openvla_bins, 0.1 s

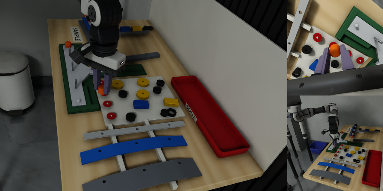R -120 -24 713, -14 77 63, -88 -39 28, 23. Base. Camera 536, 15 -76 -64

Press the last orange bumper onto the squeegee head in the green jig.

112 126 128 128 128 128 29 128 128 128
